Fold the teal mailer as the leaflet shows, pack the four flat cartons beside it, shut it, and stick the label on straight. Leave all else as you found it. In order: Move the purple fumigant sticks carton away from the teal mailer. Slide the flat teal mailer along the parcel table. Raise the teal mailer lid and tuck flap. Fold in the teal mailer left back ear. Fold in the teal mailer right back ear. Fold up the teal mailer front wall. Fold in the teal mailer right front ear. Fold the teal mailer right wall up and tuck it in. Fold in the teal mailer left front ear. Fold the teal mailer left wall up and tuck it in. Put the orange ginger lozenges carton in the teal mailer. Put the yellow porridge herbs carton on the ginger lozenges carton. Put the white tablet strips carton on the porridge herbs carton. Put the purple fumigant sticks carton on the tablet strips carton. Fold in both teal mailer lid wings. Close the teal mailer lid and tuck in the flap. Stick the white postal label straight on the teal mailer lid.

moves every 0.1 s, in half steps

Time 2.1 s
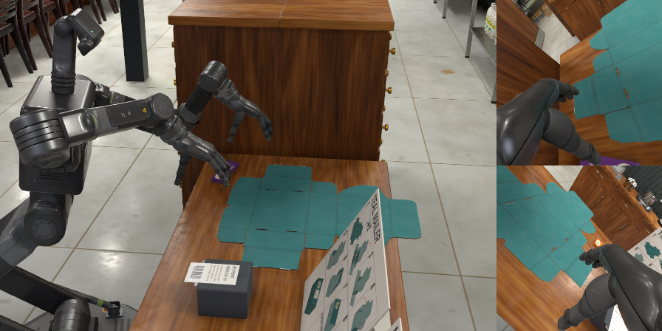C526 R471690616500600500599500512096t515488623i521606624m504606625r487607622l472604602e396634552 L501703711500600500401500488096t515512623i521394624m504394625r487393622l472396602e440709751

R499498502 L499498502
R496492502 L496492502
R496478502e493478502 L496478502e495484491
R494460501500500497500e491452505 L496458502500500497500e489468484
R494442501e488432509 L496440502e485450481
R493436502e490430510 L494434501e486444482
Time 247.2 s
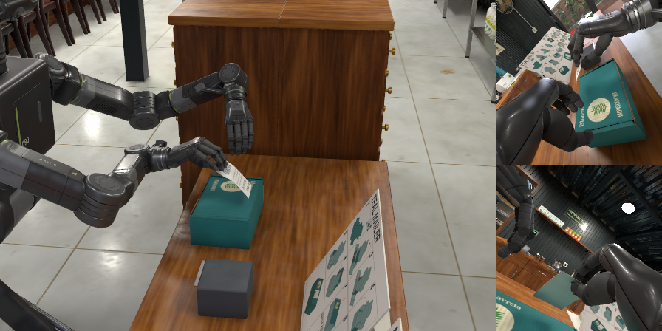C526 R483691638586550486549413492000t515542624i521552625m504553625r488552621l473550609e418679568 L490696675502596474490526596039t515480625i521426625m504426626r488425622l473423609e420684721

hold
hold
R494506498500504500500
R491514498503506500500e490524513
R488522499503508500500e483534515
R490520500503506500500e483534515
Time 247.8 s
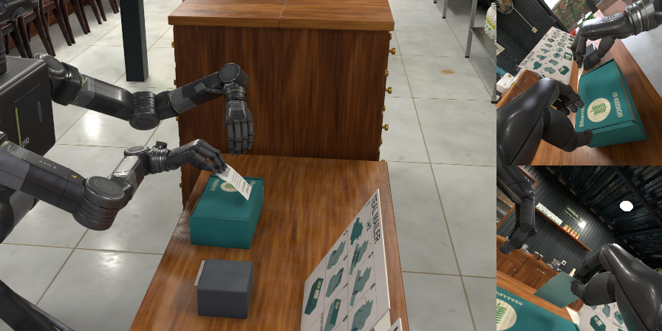C526 R482693638585550484549413490000t515542624i521552625m504553625r488552621l473550609e416683569 L490696675502596474490526596039t515480625i521426625m504426626r488425622l473423609e420684721

R493512499e489522511
R496504499500502500500
hold
Rt502510497i499491496
hold
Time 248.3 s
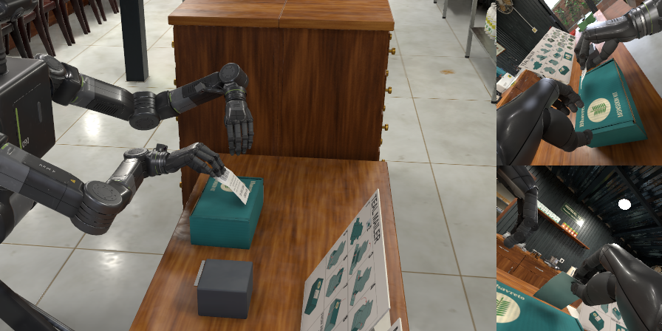C526 R482695638585550482549414489000t515542624i521552625m504553625r488552621l473550609e415685571 L490696675502596474491526596039t515480625i521426625m504426626r488425622l473423609e420684721

R496506499
R496518499501500498500e485526503
R490530500e474542505
R484534501e465550506
R479532501e469542504
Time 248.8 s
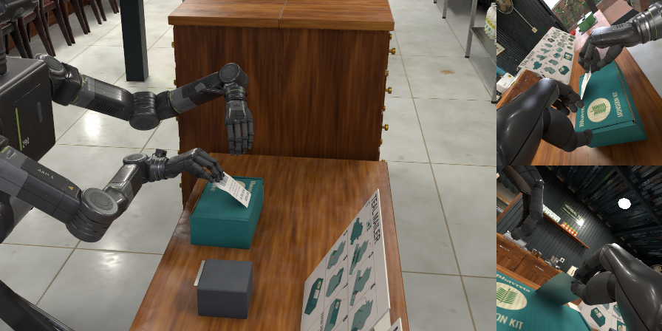C526 R481700638585550482549413488000t515542624i521552625m504553625r488552621l473550609e411691571 L490696675502596474491526596039t515480625i521426625m504426626r488425622l473423609e420684721

R476532502
R477532500
R479532501
R482532501e475528506
R482534501e469532507
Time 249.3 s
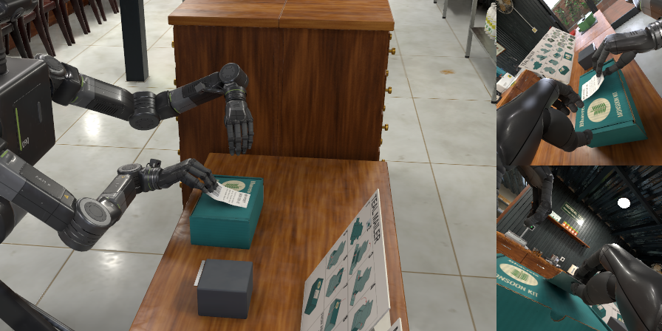C526 R476708639585550483548413488000t515542624i521552625m504553625r488552621l473550609e406698572 L490696675502596474490526596039t515480625i521426625m504426626r488425622l473423609e420684721

R486528499e475526506
hold
hold
hold
L497506455510506497500
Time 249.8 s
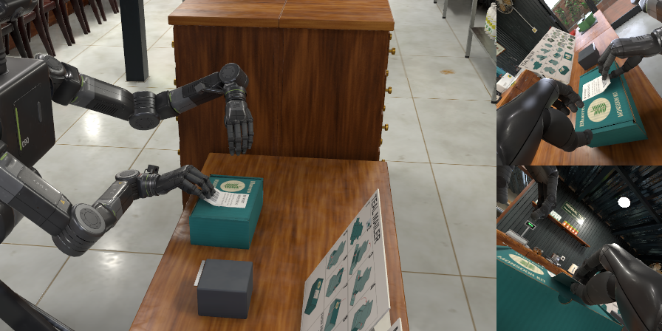C526 R474712639585550482549413488000t515542624i521552625m504553625r488552621l473550609e403701573 L490696675502596474491526596039t515480625i521426625m504426626r488425622l473423609e420684721

L497516412516510495500
L498522379523514493500
L498524379523514493500
L496522381525514491500
R497498500 L497526384522514492500
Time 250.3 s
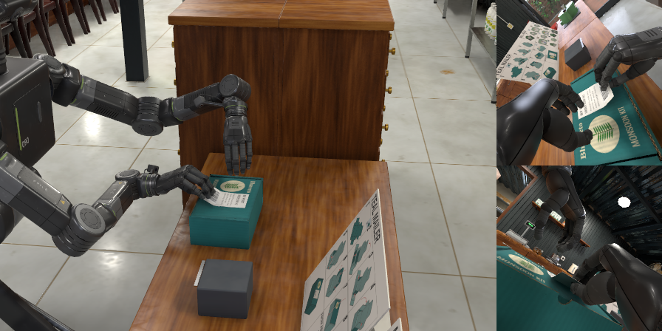C526 R474712639585550483549413488000t515541624i521552625m504553625r488552621l473550609e403701573 L490701652505599490501510599039t515480625i521426625m504426626r488425622l473423609e426684709

L497530399519512492500
L497538422515510494500
L497544452
L498544480
L496538495500500500500
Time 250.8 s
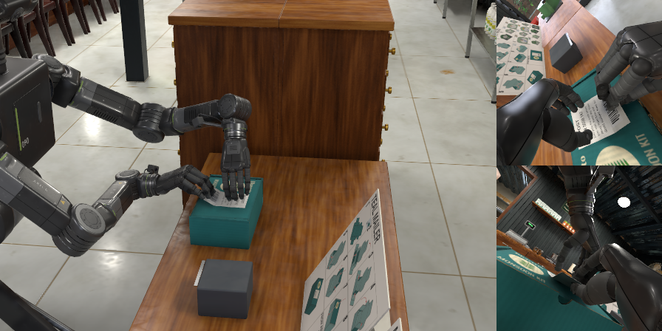C526 R474712639585550482549413488000t515541624i521552625m504553625r488552621l473550609e403701573 L490711636508600500508500600039t515480625i521426625m504426626r488425622l473423609e429685698

L497526500
L498512499
hold
hold
R498496499t501505498i500495498m500499499
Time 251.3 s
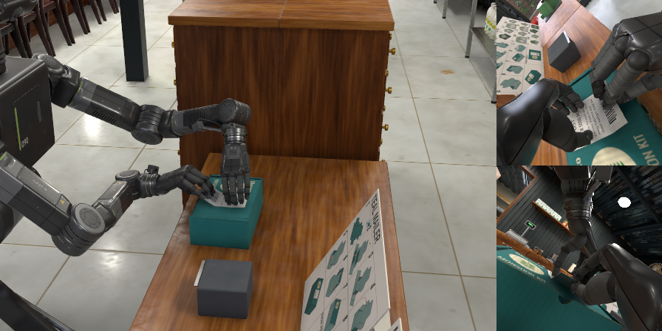C526 R474712639585550482549413488000t515541624i521552625m504553625r488552621l473550609e403701573 L490713636509600499508500600039t515481625i521427625m504426626r488425622l473423609e428686698

R498494499t500501500i500501500m500501500 Li500498501
Rt500499500r500501500l500501500
R497492498t500499500i500502500m500502500r500502500l500502500
Rt500498499i500503500m500503500r500503500l500503500 Li500497501
R496492499t500498499i500504500m500503500r500504500l500504500
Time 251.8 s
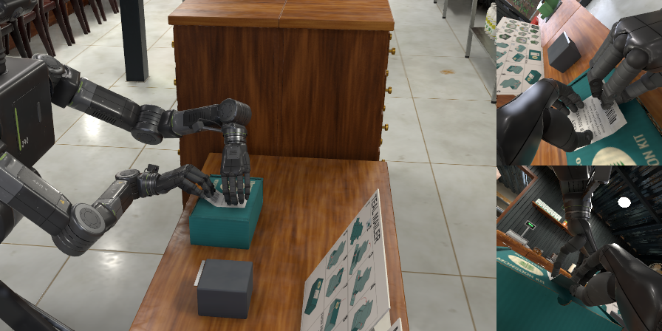C526 R475711639585550482549413488002t515537625i521553625m504555624r488554621l473552609e403701573 L490713636509600499508501600039t515481625i521427625m504426626r488425622l473423609e428686698

R487492500t500495499i500507500m500506500r500507500l500510500
R478492503t500496499r500506500l500508500
R465492506t500497499i500505501m500504501r500505500 Li500496501
R458492505m500502501r500503500l500505500
R454488500500498503500e483516492 Li499496500
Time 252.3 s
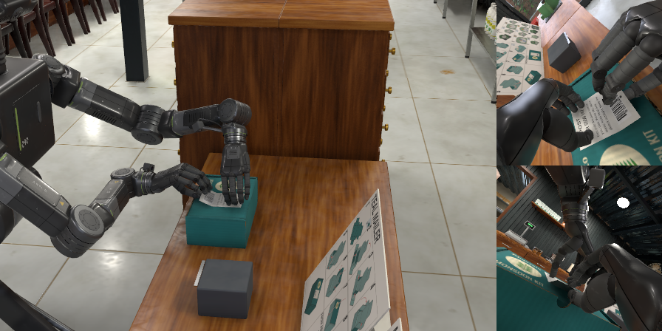C526 R471710639585550482548413488018t515528625i521561626m504561625r488562621l473561609e402702573 L490713636508600498508501600040t516481625i522426626m504426626r488425622l473423609e428686698

R455486490501498506500t500500499i500503500m500503500r500503500l500505500 Lt499499499
R458476470502494514500 Lt498500499
R461470449502494520500r500503500l499503500 L499512502
R465466435503492525500t498500499i500504500m500503500r500504500l499504500 Lt497501500i499500500
R467468431503492525500m500503500e495490422 Lt499500501i499501501
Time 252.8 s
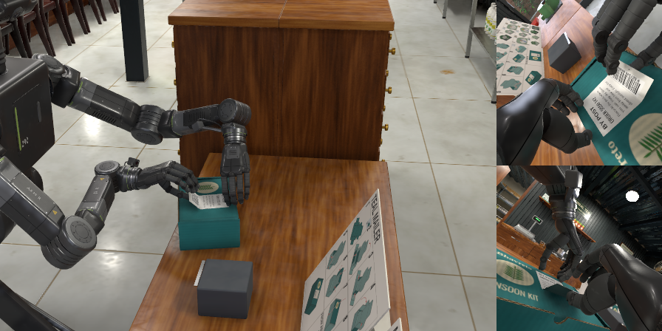C526 R462707632579559486558419489025t516525625i521565626m504565625r488566621l472568609e399704562 L490713636508600498509501600041t514480624i521422625m504426626r488425622l473423609e428686698

R468466430502492527500t498499499i500505500m500505500r500504500l500504500e496486424 Lt500500501i499503501
R471470430502492527500i500503500e494484427
R473470431502492527500t499495500i500504500m500505500r500504500l500505500e490484429 Lt501500500i500504500
R474470432503492525500t499496500l500503500e487482432 Li500504500
R473470434503494525500t500493500i500505500m500505500r500505500l500505500e488478435 Li500505500
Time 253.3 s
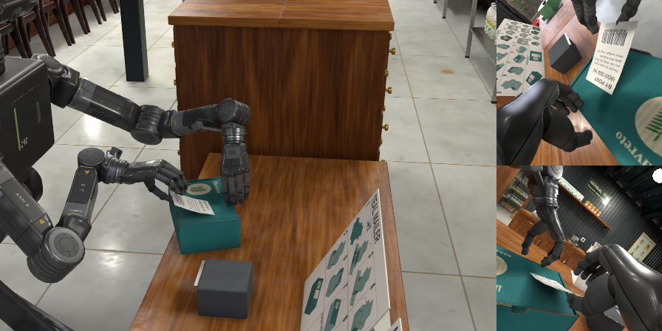C526 R454700616566575493574434492034t514522624i521571626m504571625r488571621l472574609e397700545 L490712635509600498508502600041t515481624i521423626m504426626r488425622l473423609e428686698

R473474436502494524500t500494500 Li500505500
R482482458501496516500t500495500 Li500506499
R492492481t500497500
Rt501499500 Li500506499
hold
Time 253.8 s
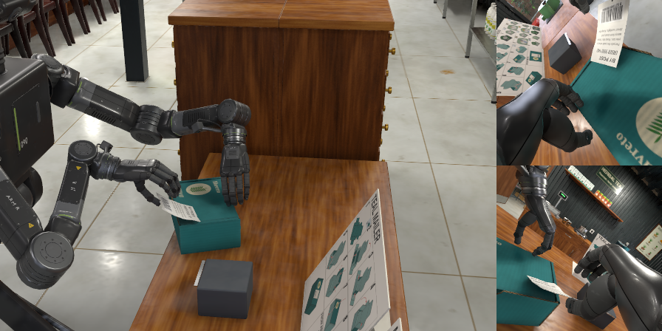C526 R450697607557582496581442494044t514516624i521574626m504575625r488575621l472577609e395697536 L490713635509600498508502600041t515481624i521424625m504426626r488425622l473423609e428686697

Rt501501501 Li500507500
Rt501502501
Rt501503501
R502500504 Li500508499
R504500505t500502500
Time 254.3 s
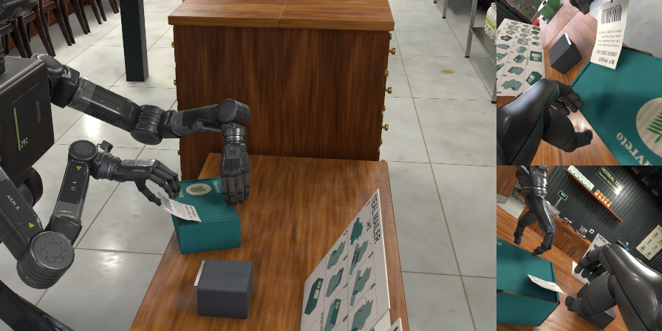C526 R450697607558582496581442494041t515518625i521574626m504575625r488575621l472577609e395697537 L490712635509600498508502600040t515481624i521424626m504426626r488425622l473423609e428686697

Li500508499
Rt500501500 Li500508499
hold
Rt500501500 Li500509499
L500506510
